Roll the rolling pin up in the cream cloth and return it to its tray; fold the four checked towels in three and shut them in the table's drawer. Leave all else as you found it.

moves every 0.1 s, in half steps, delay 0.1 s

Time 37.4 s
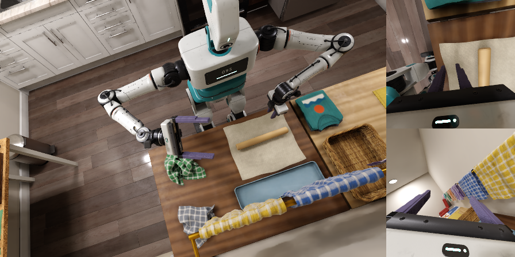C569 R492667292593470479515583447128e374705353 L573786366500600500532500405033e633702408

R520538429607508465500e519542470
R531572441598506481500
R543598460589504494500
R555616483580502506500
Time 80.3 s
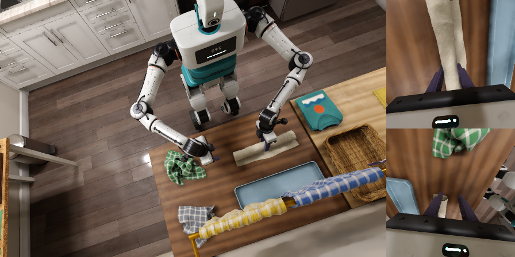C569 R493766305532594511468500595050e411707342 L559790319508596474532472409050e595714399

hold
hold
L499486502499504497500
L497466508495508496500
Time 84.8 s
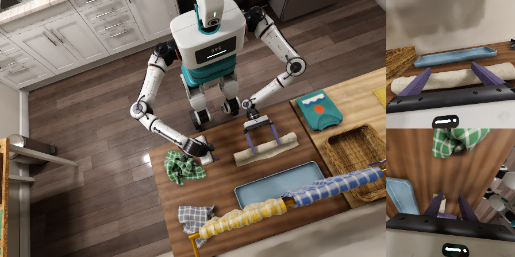C569 R493766305532594511468500595050e411707342 L562781311531516406405501468128e593723400

L513512462
L513512462
L512512464
L511512462
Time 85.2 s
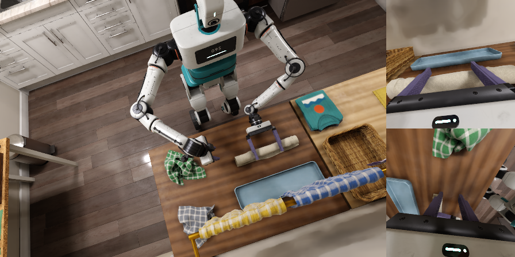C569 R493766305532594511468500595050e411707342 L565782303531516406405500468128e591723399

L511514462
L510514463
L510514463
L510514463
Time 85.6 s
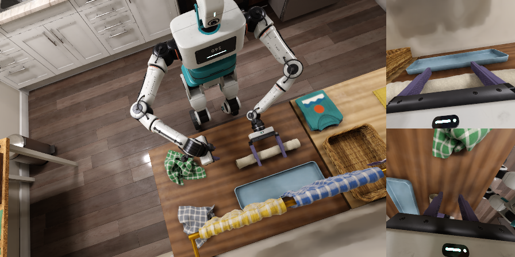C569 R493766305532594511468500595050e411707342 L568782294531516407405500468128e589724397

L510514463e479502487
L510514463
L511514462
L511514462
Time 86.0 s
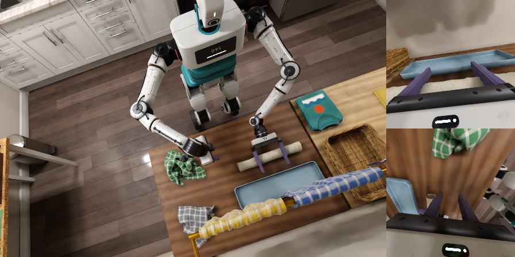C569 R493766305532594511468500595050e411707342 L571783286531517407405500468128e585724395

L510512463
L510512465
L510512470
L508510475
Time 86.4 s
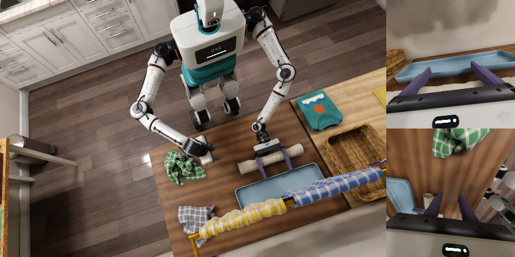C569 R493766305532594511468500595050e411707342 L573784279531517407405500468128e581726393

L505510485
hold
hold
L500508500
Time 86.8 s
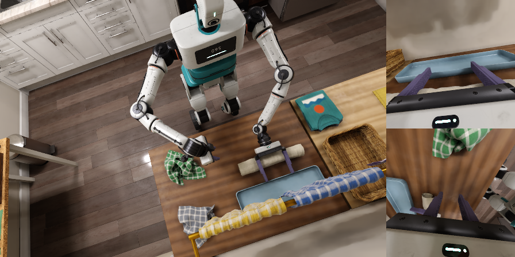C569 R493766305532594511468500595050e411707342 L573784277531518407405501468128e579727392

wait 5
L500504500
L500488500
L500470500
L499458502
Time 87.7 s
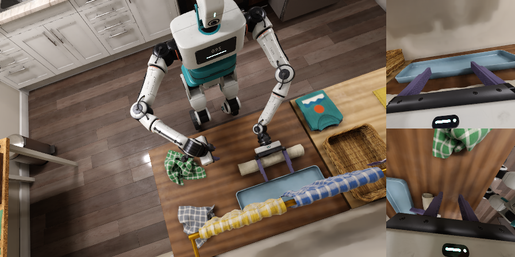C569 R493766305532594511468500595050e411707342 L573781277531518407405500468128e581724392

L499462504499498502500
L498472506506494515500e515466499
L499480510512488527495e518462502
L497482516512486532500e518464502
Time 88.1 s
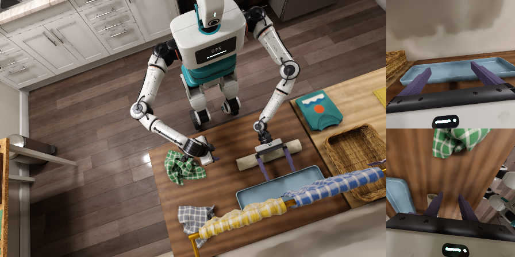C569 R493766305532594511468500595050e411707342 L573775278533525409407492464128e585717393

L495484521514486532500
L496486524514486532500
L493486527514486532496
L492488529515486530500
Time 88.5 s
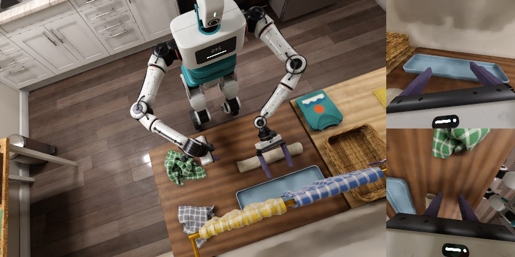C569 R493766305532594511468500595050e411707342 L572772283535542416416474452119e589711394

L490488530515486530496
L490492530514486532500
L490492530514484532500
L490494528514484532500
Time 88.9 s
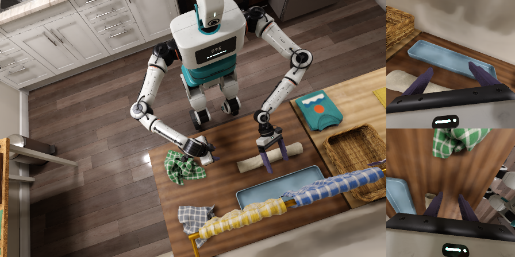C569 R493766305532594511468500595050e411707342 L570769290531559425430461440115e593706396

L490498524514486532495
L493500521516486533500
L494502519514486532500
L495502515514480526500
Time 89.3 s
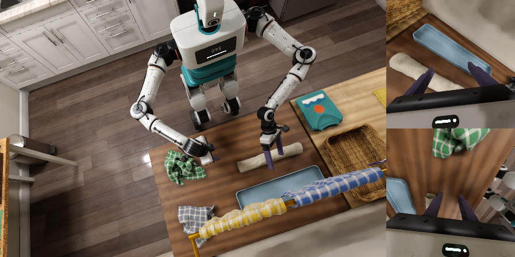C569 R493766305532594511468500595050e411707342 L568769295522573435448453429110e596705398

L498504512514476522496
L497504509512474519500
L496506511513474517500
L496506511515474518500
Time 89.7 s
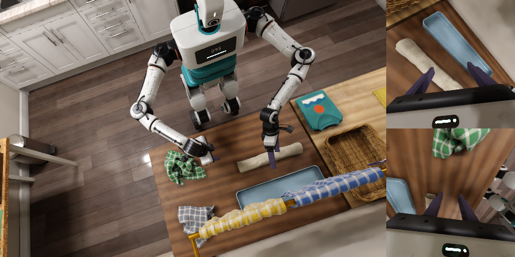C569 R493766305532594511468500595050e411707342 L567770298522582447470454416106e593705396

L496506511515474518495
L497508509512474519500
L497508509512474519500
L499510510513472517500
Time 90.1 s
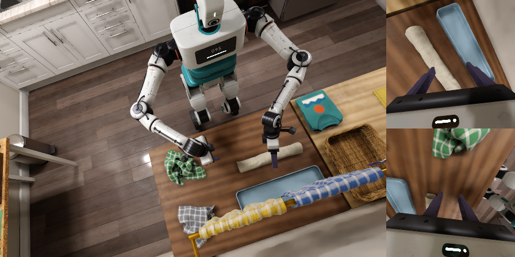C569 R493766305532594511468500595050e411707342 L566772300518590460494461408101e589705393

L497512509513472517496
L496512507512474519500e476500483
L496512507514474520500
L496514505513474517500
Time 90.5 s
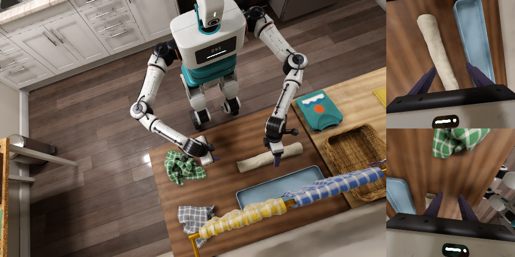C569 R493766305532594511468500595050e411706342 L565774302512596473518472406097e583706390

L496518505511476517500
L497510503507486511500
L499504502503496503497
L500500500500500500497
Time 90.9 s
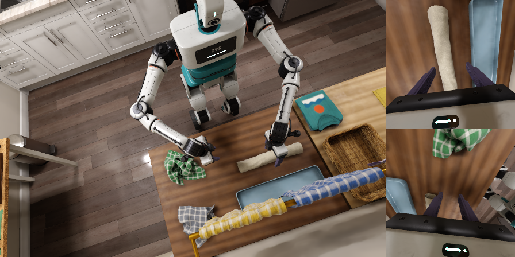C569 R493766305532594511468500595050e411707342 L565776302506598480531479407097e580707388

L500500500500500500497
hold
hold
hold
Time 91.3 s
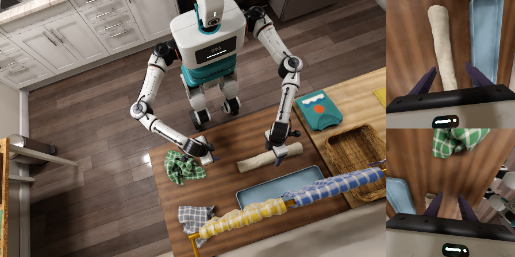C569 R493766305532594511468500595050e411707342 L565776302506598480531479407094e580707388

hold
hold
hold
L501498498
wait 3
L501512504502500501497
L501524509504500501500
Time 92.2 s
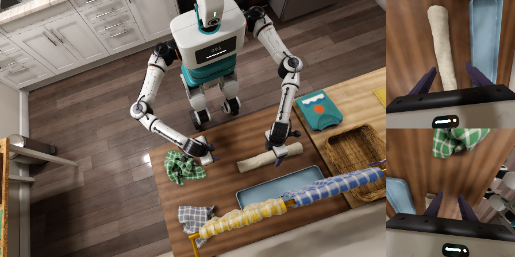C569 R493766305532594511468500595050e411707342 L565776302506598480531479407094e580708388

L499530510504500501500
L499530508504500501500
L501532503
L501534496500500500497
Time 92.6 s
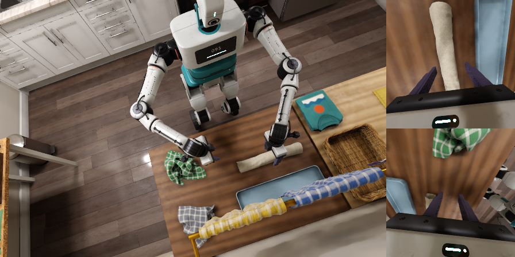C569 R493766305532594511468500595050e411707342 L565783304505598483531482407091e579711388

L502534494
L502532494500500500494
L502520494
L501506496500500500494
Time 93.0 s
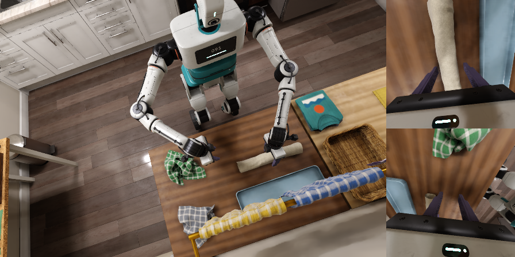C569 R493766305532594511468500595050e411707342 L565790303505598483531483407082e576714387

L501502498
L500502500500500500494
L501502498
L501502498500500500494
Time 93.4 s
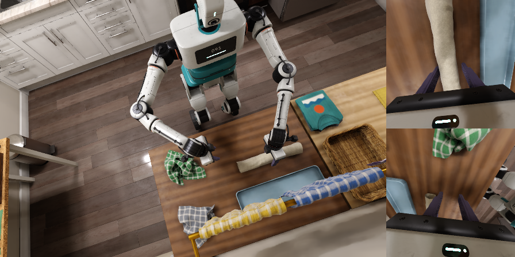C569 R493766305532594511468500595050e411707342 L565790303505598483531483407070e575714387

hold
L500500500500500500494
hold
L500500500500500500494
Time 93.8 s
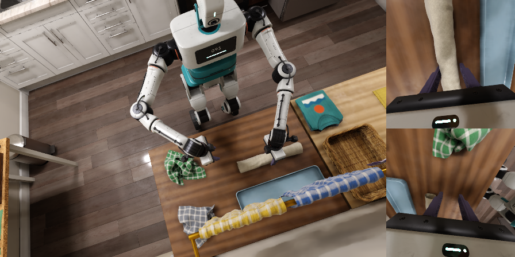C569 R493766305532594511468500595050e411707342 L565791302505598483531483407058e575715387

hold
L500500500500500500494
hold
L502500501500500500494
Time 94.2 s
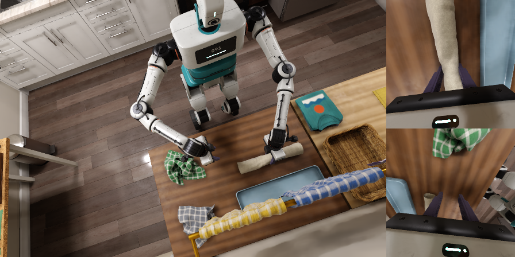C569 R493766305532594511468500595050e411707342 L565791302505598483531483407046e575715387

hold
L500500500500500500494
hold
hold
hold
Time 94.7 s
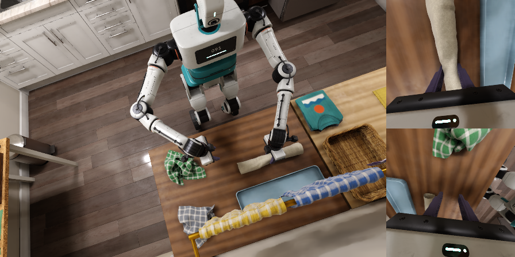C569 R493766305532594511468500595050e411707342 L565791302505598483531483407040e575715387

L501482498
L499466497
L497458497
L495460496499500497500
